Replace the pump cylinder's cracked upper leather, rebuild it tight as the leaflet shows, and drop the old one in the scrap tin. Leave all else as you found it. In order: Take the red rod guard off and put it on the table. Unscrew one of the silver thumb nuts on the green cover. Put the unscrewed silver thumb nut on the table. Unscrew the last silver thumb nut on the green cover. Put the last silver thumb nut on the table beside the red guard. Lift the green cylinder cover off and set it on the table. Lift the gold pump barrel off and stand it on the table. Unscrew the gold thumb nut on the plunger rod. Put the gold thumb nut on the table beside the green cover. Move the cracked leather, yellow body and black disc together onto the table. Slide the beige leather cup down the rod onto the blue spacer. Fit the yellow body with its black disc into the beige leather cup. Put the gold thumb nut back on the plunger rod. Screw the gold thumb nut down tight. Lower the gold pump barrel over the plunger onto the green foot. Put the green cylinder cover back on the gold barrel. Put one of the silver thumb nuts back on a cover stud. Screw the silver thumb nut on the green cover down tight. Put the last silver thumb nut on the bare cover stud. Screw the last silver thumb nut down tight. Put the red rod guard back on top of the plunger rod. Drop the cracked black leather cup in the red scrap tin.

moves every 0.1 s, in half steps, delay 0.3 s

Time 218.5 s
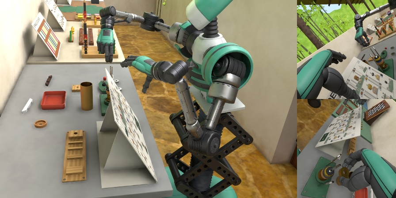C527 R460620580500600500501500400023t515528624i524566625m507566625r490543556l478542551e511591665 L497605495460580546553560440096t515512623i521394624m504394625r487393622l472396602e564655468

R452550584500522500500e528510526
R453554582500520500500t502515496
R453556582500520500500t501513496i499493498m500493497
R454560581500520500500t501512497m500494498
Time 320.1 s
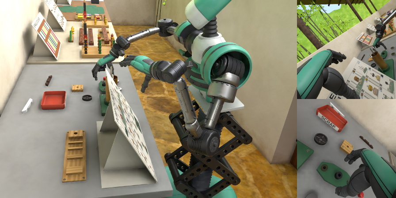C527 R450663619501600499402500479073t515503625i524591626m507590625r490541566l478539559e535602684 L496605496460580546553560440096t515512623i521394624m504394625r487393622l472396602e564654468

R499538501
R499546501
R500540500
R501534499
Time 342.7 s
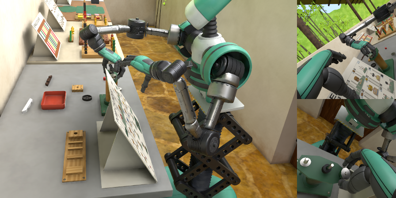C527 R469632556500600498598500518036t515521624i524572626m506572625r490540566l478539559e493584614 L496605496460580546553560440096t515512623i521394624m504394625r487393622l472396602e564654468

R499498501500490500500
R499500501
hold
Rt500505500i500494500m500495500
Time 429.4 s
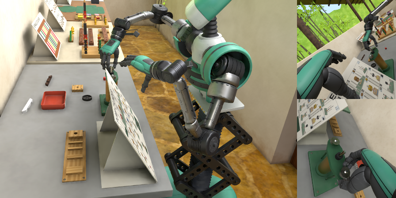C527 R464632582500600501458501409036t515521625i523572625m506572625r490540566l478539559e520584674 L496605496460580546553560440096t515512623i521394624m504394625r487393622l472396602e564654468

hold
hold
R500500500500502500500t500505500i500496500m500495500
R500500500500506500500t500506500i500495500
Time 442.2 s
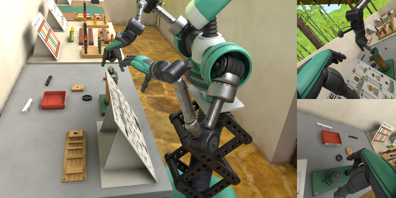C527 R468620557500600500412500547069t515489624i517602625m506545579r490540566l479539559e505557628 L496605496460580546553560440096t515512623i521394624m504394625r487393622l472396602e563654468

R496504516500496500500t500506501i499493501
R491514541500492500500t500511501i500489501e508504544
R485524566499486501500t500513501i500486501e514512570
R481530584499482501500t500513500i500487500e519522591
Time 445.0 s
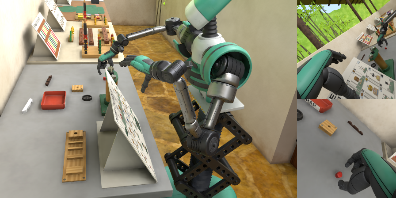C527 R447667649500600499402500480024t515519624i515574625m506543575r490541566l479539560e547600688 L496605496460580546553560440096t515512623i521394624m504394625r487393622l472396602e563654468

R496522502
R494538503
R497538503
R500530500
R500514500
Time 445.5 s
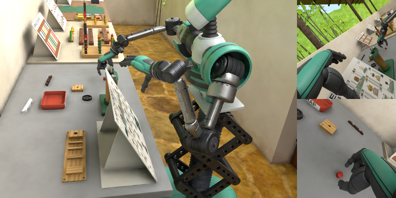C527 R447671649500600499402500480024t515519624i515574625m506543575r490541566l479539560e545600688 L496605496460580546553560440096t515512623i521394624m504394625r487393622l472396602e563654468

hold
hold
R500500500t500501500
Rt500505500i500495500
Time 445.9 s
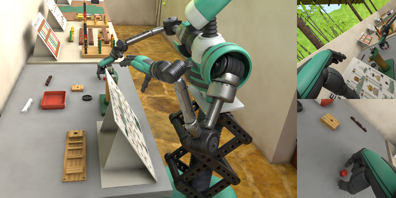C527 R447676649500600499402500480024t515519624i515574625m506543575r490541566l479539560e544600687 L496605496460580546553560440096t515512623i521394624m504394625r487393622l472396602e563654468

hold
Rt500505500i500495500
Rt500504500i500495500
Rt500504500i500495500
Rt500504500i500494500
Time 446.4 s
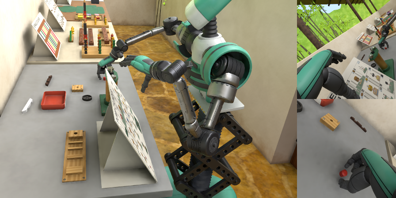C527 R447676649500600499402500480017t515524624i515570626m506543575r490541566l479539560e544600687 L496605496460580546553560440096t515512623i521394624m504394625r487393622l472396602e563654468

Rt500504500i500494500
Rt499504500i500494500
Rt500504500i501493500
Rt500504500i501493500
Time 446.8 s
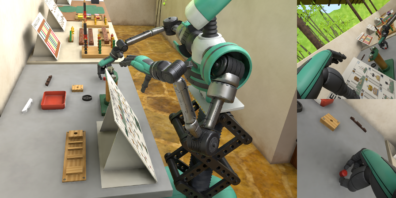C527 R447676649500600499402500480010t515529624i515565626m506543575r490541566l479539560e544600687 L496605496460580546553560440096t515512623i521394624m504394625r487393622l472396602e563654468

Rt500500499i500497499
Rt500507498i501491497m500500499l500500499
Rt501514496i502486495m500500497r500500497l501500497
Rt502518494i503483493
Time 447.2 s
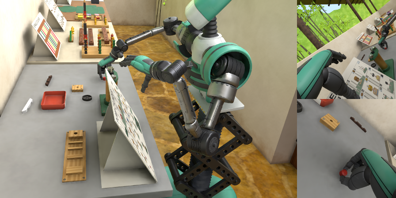C527 R447676649500600499402500480006t515531625i516561627m506543575r490541566l479539560e544600687 L496605496460580546553560440096t515512623i521394624m504394625r487393622l472396602e563654468

Rt502515495i503485494m500500497l501501497
R500498500t501509498i502490497m500500497r500500497l501500497
R500484500t501506498i501493498m500500497l500500498
R501464499t501507498m500500497r499500497l500500498
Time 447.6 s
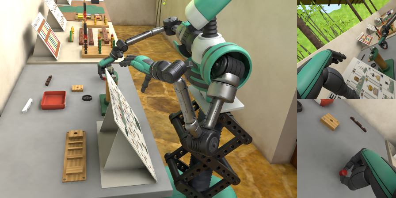C527 R447676649500600499402500480003t515533624i516558625m506544572r491541563l479539557e544600687 L496605496460580546553560440096t515512623i521394624m504394625r487393622l472396602e563654468

R502440486m500500497r499500497l500500498
R509424467m500500497l500501498
R514416447t501509498m500500497r500501498l500501498
R516416433t501510497i501490497m500500497
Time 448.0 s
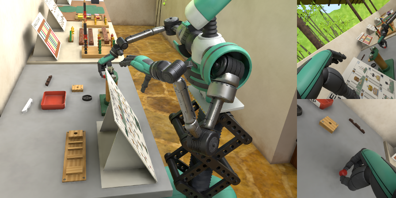C527 R447669648500600499402500480004t515532624i516559626m506544568r490540559l479539554e546600688 L496605496460580546553560440096t515512623i521394624m504394625r487393622l472396602e563654468

R516420424501498499500t502512497i502488496r500501499l500501499
R519424422t501513496i502487495m500501498r500501499l500501499
R519428419t502515495i503485494
R519430416t502517495i503484494r500501499l500501499
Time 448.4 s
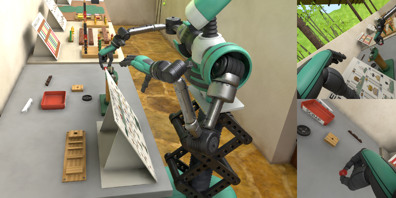C527 R450651635500600500402500480004t515532624i516559626m507544564r490541557l478541552e545598688 L496605496460580546553560440096t515512623i521394624m504394625r487393622l472396602e563654468

R520432414m500500499r500501499
R521434413
R523438412
R521440410
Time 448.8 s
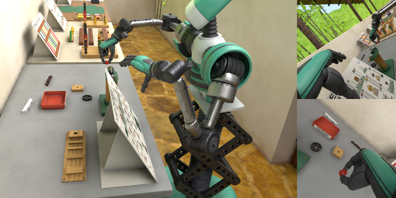C527 R454635617500600500402500480004t515533624i516558625m507545563r490542556l478542551e537593685 L496605496460580546553560440096t515512623i521394624m504394625r487393622l472396602e563654468

R520440409e446446458
R521444407
R522448406
R524456404
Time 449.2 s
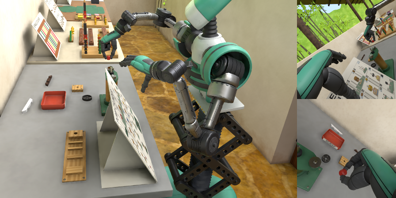C527 R459622597500600500402500480003t515533624i516558625m507545563r490543556l478542551e525583677 L496605496460580546553560440096t515512623i521394624m504394625r487393622l472396602e563654468

R521472410
R519494422e466466446
R514514447
R506526476t501511496i501489496
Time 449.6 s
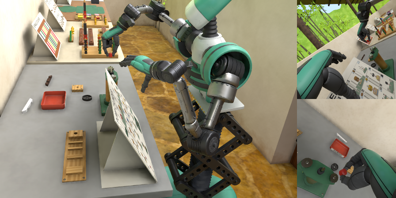C527 R464613577500600500402500480003t515533624i516558625m507545563r490543556l478542551e514573664 L496605496460580546553560440096t515512623i521394624m504394625r487393622l472396602e563654468

R501526496t501506498i500493498
hold
Ri501493498m500500501
Rl501500501
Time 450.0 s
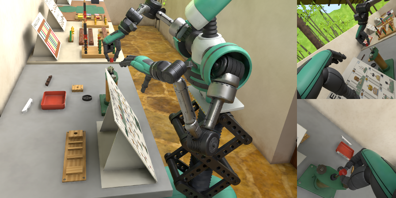C527 R465618569500600500402500480004t515533624i516559625m507545563r490543556l478542551e510571659 L496605496460580546553560440096t515512623i521394624m504394625r487393622l472396602e563655468

hold
hold
R501504501
R504508501500500497500
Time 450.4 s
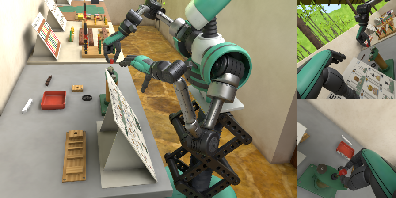C527 R465618569500600500402500480004t516533624i516559626m507545563r490543556l478542551e510572659 L496605496460580546553560440096t515512623i521394624m504394625r487393622l472396602e563655468

R504516501
R501520501
R500522500
R500520500
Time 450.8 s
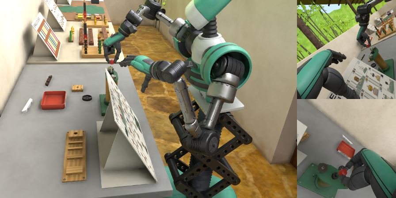C527 R466620570502600499402501480004t516533624i516559626m507545563r490543556l478542551e510572659 L496605496460580546553560440096t515512623i521394624m504394625r487393622l472396602e563655468

R500516500
R501518501t500508498i501492498
Rt500509497i501491497
R500510500t501511497i502490497
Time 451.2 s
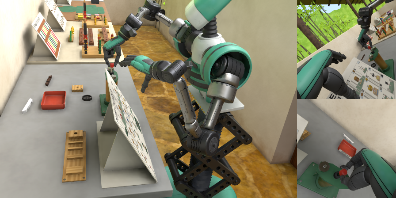C527 R466623570501600499402501480004t516533624i516558625m507545563r490543556l478542551e510574659 L496605496460580546553560440096t515512623i521394624m504394625r487393622l472396602e563655468

Rt502512497i502488496m500500499l500500499
Rt502513496i502486495
Rt502515495i502485494
hold
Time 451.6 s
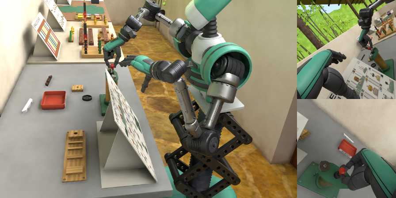C527 R466625570501600499402501480002t515534624i516558625m507545563r490543556l478542551e509574659 L496605496460580546553560440096t515512623i521394624m504394625r487393622l472396602e563655468

R501504499
R501502499i502487495
R501498499
R503496497
